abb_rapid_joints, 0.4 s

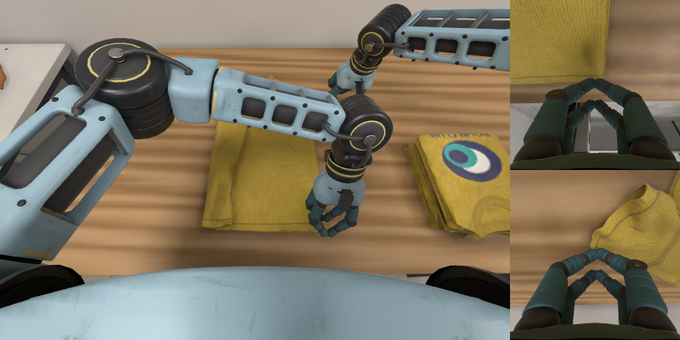R joints 108 40 -125 86 -86 57 138, 592 -240 37, 28 -1 -96, 5 100 0, 0, tips 18 -2 129, 19 8 130, -19 7 131, -19 -3 131. L joints 89 -12 -99 86 -66 79 1, 235 -145 41, -40 2 -91, -4 -100 0, 0, tips 18 6 131, 19 -7 131, -19 -6 132, -19 6 132. Torso joints 612. Base. Head 0 62. Camera 118 -2 493, 47 0 -88, 0 -100 0
T_ROB_R: MoveAbsJ [108.3,39.7,-125.4,86.3,-86.4,56.7,137.8], vmax, fine, tool0;
T_ROB_R: g_MoveTo 0.0;
T_ROB_R: Set_thumb [18.2,-1.9,129.3];
T_ROB_R: Set_index [18.6,8.0,130.4];
T_ROB_R: Set_middle [-18.6,6.6,131.2];
T_ROB_R: Set_ring [-18.6,-3.2,131.1];
T_ROB_L: MoveAbsJ [89.2,-11.6,-99.3,85.9,-66.2,79.5,0.9], vmax, fine, tool0;
T_ROB_L: g_MoveTo 0.0;
T_ROB_L: Set_thumb [18.3,5.9,131.3];
T_ROB_L: Set_index [18.6,-6.5,131.4];
T_ROB_L: Set_middle [-18.6,-6.2,131.7];
T_ROB_L: Set_ring [-18.6,6.3,131.8];
Set_torso [612.2];
Set_base [0.0,0.0,0.0];
Set_head [0.1,62.0];

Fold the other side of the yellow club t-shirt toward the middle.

T_ROB_R: MoveAbsJ [108.3,39.5,-125.4,86.5,-86.4,56.8,138.2], vmax, fine, tool0;
T_ROB_R: g_MoveTo 7.4;
T_ROB_R: Set_thumb [18.2,-15.3,130.6];
T_ROB_R: Set_index [18.6,15.7,130.6];
T_ROB_R: Set_middle [-18.6,14.7,130.2];
T_ROB_R: Set_ring [-18.6,-14.3,130.2];
T_ROB_L: MoveAbsJ [89.2,-11.0,-99.4,86.7,-66.3,79.3,1.0], vmax, fine, tool0;
T_ROB_L: g_MoveTo 4.7;
T_ROB_L: Set_thumb [18.3,14.7,130.9];
T_ROB_L: Set_index [18.6,-13.8,130.4];
T_ROB_L: Set_middle [-18.6,-13.9,130.7];
T_ROB_L: Set_ring [-18.6,14.2,130.8];
Set_base [-0.1,0.0,0.0];
